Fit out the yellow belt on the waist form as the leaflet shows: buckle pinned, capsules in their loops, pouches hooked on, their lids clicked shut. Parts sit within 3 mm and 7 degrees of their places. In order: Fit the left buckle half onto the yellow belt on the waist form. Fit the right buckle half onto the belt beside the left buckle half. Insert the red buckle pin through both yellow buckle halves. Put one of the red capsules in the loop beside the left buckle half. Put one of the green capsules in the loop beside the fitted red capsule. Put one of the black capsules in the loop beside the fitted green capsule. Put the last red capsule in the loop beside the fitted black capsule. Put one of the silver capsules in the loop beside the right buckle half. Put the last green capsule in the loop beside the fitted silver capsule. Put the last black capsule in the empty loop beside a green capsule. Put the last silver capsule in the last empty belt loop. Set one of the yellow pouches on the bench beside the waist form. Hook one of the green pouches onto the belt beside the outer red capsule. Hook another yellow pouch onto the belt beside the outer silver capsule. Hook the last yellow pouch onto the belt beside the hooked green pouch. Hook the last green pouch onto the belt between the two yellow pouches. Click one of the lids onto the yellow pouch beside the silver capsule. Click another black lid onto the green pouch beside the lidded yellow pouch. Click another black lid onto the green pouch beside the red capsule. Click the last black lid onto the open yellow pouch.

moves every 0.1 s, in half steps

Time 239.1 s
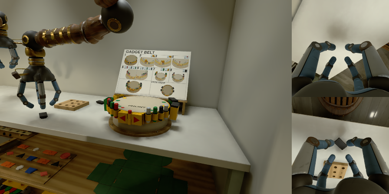C514 R376559422500600499437501578061t500460679i540500679m500541679r460500679e472467389 L275522499500600500597500477049t500535679i534500678m500465679r465500679e309487406

hold
hold
hold
hold
hold
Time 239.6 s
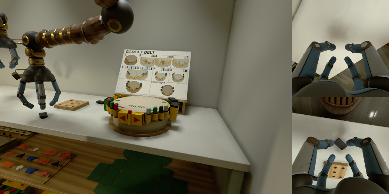C514 R376559422500600499437500578061t500460679i540500679m500541679r460500679e473467389 L275522499500600500597500477049t500535679i534500678m500465679r465500679e309487406

R505500497
hold
hold
hold
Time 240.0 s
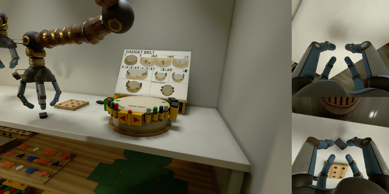C514 R377559422500600499437500578061t500460679i540500679m500541679r460500679e473467388 L275522499500600500597500477049t500535679i534500678m500465679r465500679e309487406

R501504498502502499500
R502512499
R502522499500504500500
R501530498500504500500e491506498
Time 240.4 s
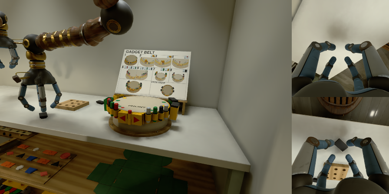C514 R377562423500600500439500579061t500460679i540500679m500541679r460500679e472468388 L275522499500600500597500477049t500535679i534500678m500465679r465500679e309487406

R501534498502504499500
R502532499
R501528498
R501520498t500503500i498500500m500497500r503500500
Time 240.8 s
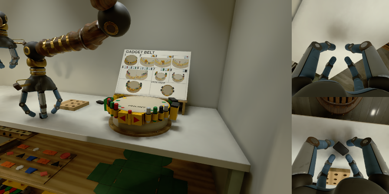C514 R377569423500600500440500580061t500460679i540500679m500541679r460500679e470470387 L275522499500600500597500477049t500535679i534500678m500465679r465500679e309487406

R501514498t500505500i495500500m500495500r505500500
R501508498t500505500m500495500r505500500
Rt500505500i495500500m500495500r505500500
Rt500505500i495500500m500494500r505500500
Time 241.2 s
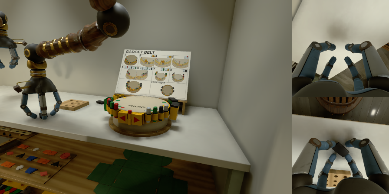C514 R377571423500600500440500580051t500465679i535500679m500536679r466500679e470471386 L275522499500600500597500477049t500535679i534500678m500465679r465500679e309487406

Rt500499500i495500500m500499500r505500500
Rt500499499i495500500m500500499r505500500
R501500498i495500500r505500500
Ri495500500r505500500
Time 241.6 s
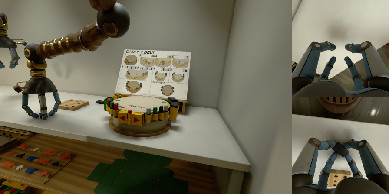C514 R377572423500600500440500580052t500464679i529500679m500536679r472500679e470471386 L275522499500600500597500477049t500535679i534500678m500465679r465500679e309487406

Ri495500500r505500500
Ri495500500r506500500
Ri499500500r506500500
Rr506500500
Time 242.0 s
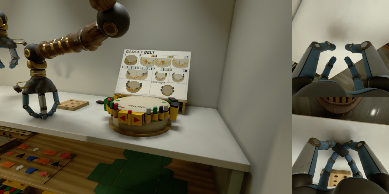C514 R377571423500600500440500580053t500464679i526500680m500536679r476500680e470471386 L275522499500600500597500477049t500535679i534500678m500465679r465500679e309487406

Rt500503499i494500497m500495498r505500497
Rt500508497i485500493m500487495r512500493
R501498498t500514494i477500488m500479491r520500488
R501490498t500514493i477500487m500479490r521500487
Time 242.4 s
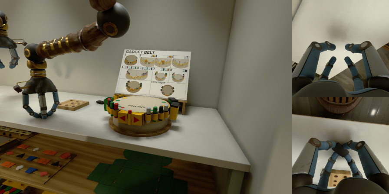C514 R377571423500600500440500580048t500466678i525500679m500534678r479500679e470471386 L275522499500600500597500477049t500535679i534500678m500465679r465500679e309487406

R506478498500502500500t500514494i478500488
R518466499500506500500i478500488r521500488
R535456499500510500500
R558456501500516500500m500480491e550480487
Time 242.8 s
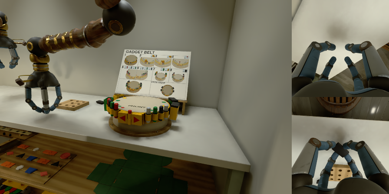C514 R381565423500600501444500583048t500466678i524500679m500534678r479500678e475469385 L275522499500600500597500477049t500535679i534500678m500465679r465500679e309487406

R577460501499522498500e560478478
R587464502499526498500e564482467
R592468503501526498500e564484460
R594470502499526498500e562482459
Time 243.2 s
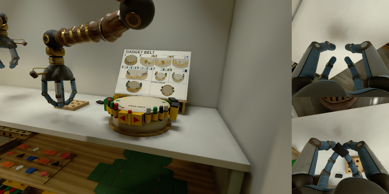C514 R402556424501600501462499593048t500466678i524500679m500534678r479500678e490465377 L276522499500600500597500477049t500535679i534500678m500465679r465500679e309486406

R594468502499528498500e557480458
R594468504499528498500e555480457
R592470505499526496500e551480458
R592468505499526496500r520500489e547480459
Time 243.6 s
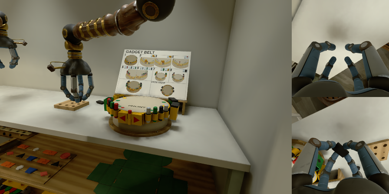C514 R420550425503600501480500598048t500466678i524500679m500534678r479500678e503461366 L276522499500600500597500477049t500535679i534500678m500465679r465500679e309487406

R592468503499528498500e544478455
R592468503499528498500e542478456
R590470503499526496500e537478459
R588474504499526496500e532482463
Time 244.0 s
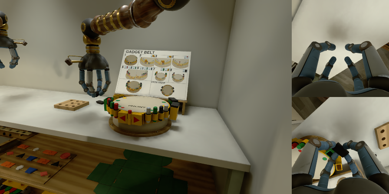C514 R443542426504600500504500600048t500466678i524500679m500534678r479500678e513456355 L276522499500600500597500477049t500535679i534500678m500465679r465500679e309487406

R580478504499524498500e526484466
R558490501499518498500e516490475
R539502500501512498500
R520508499
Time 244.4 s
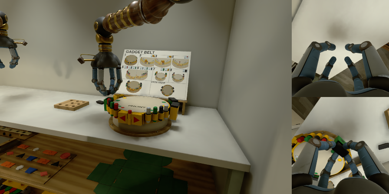C514 R455541427505600500516500599048t500466678i524500679m500534678r479500678e517454348 L276522499500600500597500477049t500535679i534500678m500465679r465500679e309486406

R506508498
R500504500499500498500
hold
hold
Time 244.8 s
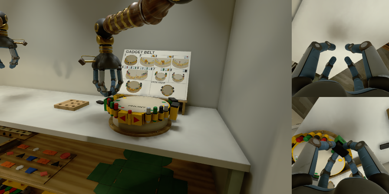C514 R455542427506600499516500599048t500466678i524500679m500534678r479500678e517454348 L276522499500600500597500477049t500535679i534500678m500465679r465500679e309486406

hold
Rm501480491r519501490
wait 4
R497498497
hold
R498500499
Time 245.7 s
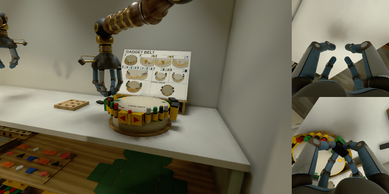C514 R455542427506600499516500599048t500466678i524500679m500534678r479500678e517454348 L276522499500600500597500477049t500535679i534500678m500465679r465500679e309486406

hold
hold
R499502498501500502500
R499506498
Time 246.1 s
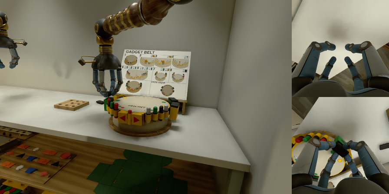C514 R455542427505600500516500599048t500466678i524500679m500534678r479500678e517454348 L276522499500600500597500477049t500535679i534500678m500465679r465500679e309486406

R499510498
R499514498499498502500
R499514496t499514493i477499488r519500490
R499510498
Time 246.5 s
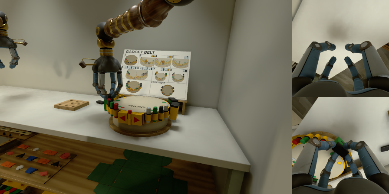C514 R455546427504600499515501599048t500466678i524500679m500534678r479500678e516455347 L276522499500600500597500477049t500535679i534500678m500465679r465500679e309486406

R499506498
R499504498
hold
hold
hold
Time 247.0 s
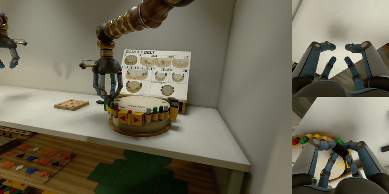C514 R455547427504600499515501599048t500466678i524500679m499534678r478500679e516456347 L276522499500600500597500477049t500535679i534500678m500465679r465500679e309486406

R499502498
R499506498
R499508498
R499514498
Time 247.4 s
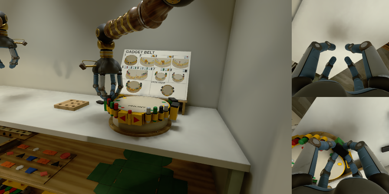C514 R455547427504600499515500599048t500466677i524500678m499534678r478500678e516456347 L276522498500600500597500477049t500535679i534500678m500465679r465500679e309486406

R499516498
R499518498t500513495i478500488m501480491r521500488
hold
hold
R498510499
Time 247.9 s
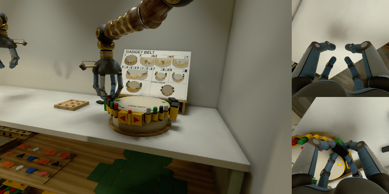C514 R455548427504600499515500599048t500466678i524500678m499533677r479499678e515456347 L276522498500600500597500477049t500535679i534500678m500465679r465500679e309486406

R499504496
R499494496
R499484496
R498478499
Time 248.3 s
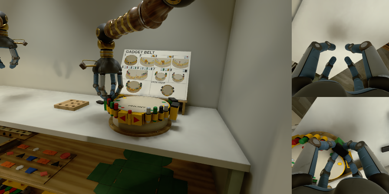C514 R455547427504600499515501599048t500466678i524500678m499533678r478499678e516456347 L276522499500600500597500477049t500535679i534500678m500465679r465500679e309487406

R498480499e504488509
hold
hold
hold
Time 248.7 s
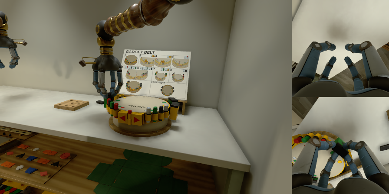C514 R455544427504600499515500599048t500466678i524500678m499533678r478499678e517454348 L276522498500600500597500477049t500535679i534500678m500465679r465500679e309486406

hold
R499502498
R499504496t500511496i483500492m501485494r516500492
R499508496t500504498i494500497m500495498r506500497
R499510498t500499500i501500500m500501500r499500500
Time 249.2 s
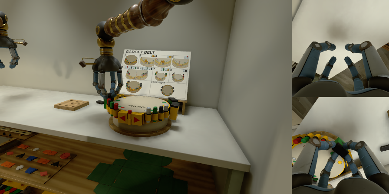C514 R455545427504600499515501599048t500465678i524500679m499534678r478499678e516455347 L276522499500600500597500477049t500535679i534500678m500465679r465500679e309486406

R499510498t500499500m500501500r499500500
R499506498t500498500i501500500m500501500r499500500
R499502498t500498499i502500499m500502499r498500499
Rt500494500i507500500m500506500r493500500
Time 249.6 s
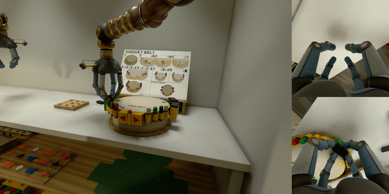C514 R455547427504600499515501599054t500463678i526500679m499536678r476499679e516455347 L276522499500600500597500477049t500535679i534500678m500465679r465500679e309486406

Rt500494501i514500500m501507501r485500500
Rt500496501m501505501r485500500
Rt500500501m501501500
R498490501t500502500m500499500r496501500
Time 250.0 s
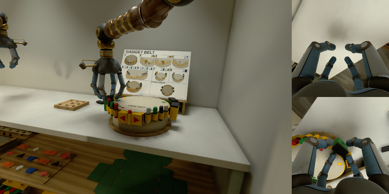C514 R455547427504600499515501599065t500457679i539500679m500542679r462499678e516455347 L276522499500600500597500477049t500535679i534500678m500465679r465500679e309486406

R496480507
R489472521500504500500
R480470540500508500500
R469474564500512500500
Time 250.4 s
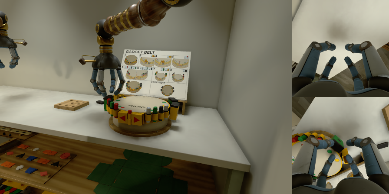C514 R453541432503600499518501598062t500459679i540500679m500541678r460500678e514455352 L276522498500600500597500477049t500535679i534500678m500465679r465500679e309486406

R462480582501514502500e461504580
R457486590502516501500e456500586
R458490592502516501500
R457500590502516501500
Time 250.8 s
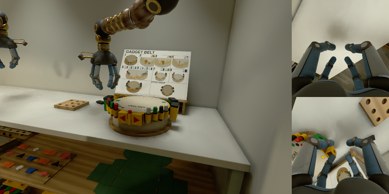C514 R445539450502600498528501596062t500459679i540500679m500541678r460500678e505456370 L276522499500600500597500477049t500535679i534500678m500465679r465500679e309487406

R457510590502518501500
R457520590504518501500e433500575
R459528589504516501500e431494574
R462532584504516501500e429496568
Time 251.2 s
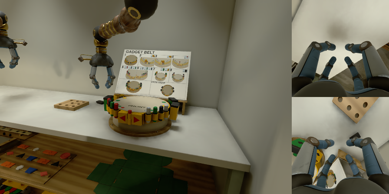C514 R436542470501600498541502591062t500459679i540500679m500541678r460500678e490456387 L276522499500600500597500477049t500535679i534500678m500465679r465500679e309487406

R466534577504516501500e428498558
R475538560504512501500e435500544
R482544540506510500500e446504531
R492544519506508500500
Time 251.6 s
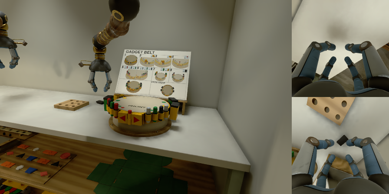C514 R428552487500600498551502586062t500459679i540500679m500541678r460500678e476456398 L275522499500600500597500477049t500535679i534500678m500465679r465500679e309487406

R501538504504504501500
R503528497
R503518497502502499500
R503508497502502499500
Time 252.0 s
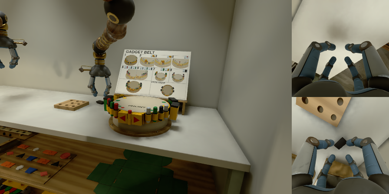C514 R428559488500600499554501584062t500459679i540500679m500541678r460500678e472458398 L276522499500600500597500477049t500535679i534500678m500465679r465500679e309487406

hold
R501498498
hold
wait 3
R503498497
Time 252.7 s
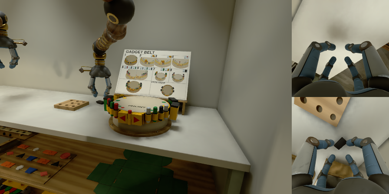C514 R428559488500600500554500584062t500459679i540500679m500541678r460500678e472458397 L275522499500600500597500477049t500535679i534500678m500465679r465500679e309487406

hold
hold
hold
R501504496
R501510496
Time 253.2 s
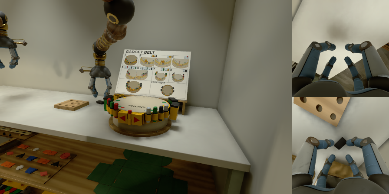C514 R428560487500600500554500584062t500459679i540500679m500541678r460500678e472458397 L275522499500600500597500477049t500535679i534500678m500465679r465500679e309487406

R499520496500498500500
R499528498
R499534496
R499534496
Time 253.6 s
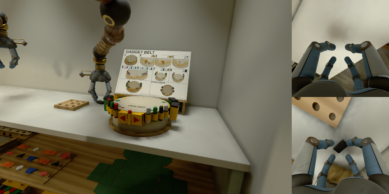C514 R428566488500600499553501585062t500459679i540500679m500541678r460500678e469460398 L275522499500600500597500477049t500535679i534500678m500465679r465500679e309487406

R499528496
R501520498t500503500i497500500m500498500r502500500
R501512498t500505500i495500500m500496500r504500500
R501506498t500505500i495500500
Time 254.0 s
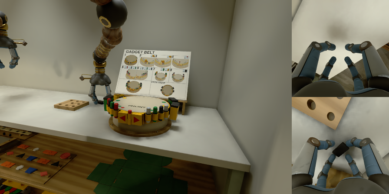C514 R428571488500600499553501585056t500463679i537500679m500538679r462500678e466462398 L275522499500600500597500477049t500535679i534500678m500465679r465500679e309487406

R501502496t500505500i495500500m500496500r504500500
Rt500505500i495500500m500496500r504500500
Rt500505500i499500500m500496500r499500500
Rt500505500m500496500r499500500
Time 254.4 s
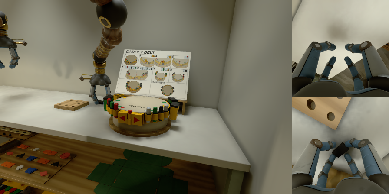C514 R428571487500600500553500585045t500469679i535500680m500534679r463500679e466462398 L275522499500600500597500477049t500535679i534500678m500465679r465500679e309487406

Rt500505500i500500499m500496500
Rt500505500m500496500
Rt500505500m500496500
R501498498t500505500m500496500
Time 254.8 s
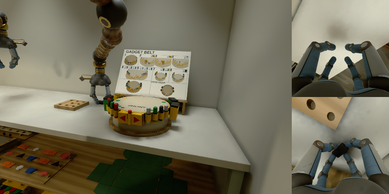C514 R428572487500600500553500585034t500475679i535500679m500529679r463500679e466462398 L275522499500600500597500477049t500535679i534500678m500465679r465500679e309487406

Rt500505500m500495500
Rt500500499m500495500
Rm500495500
Rt500505498i495500498m500496498r506499498
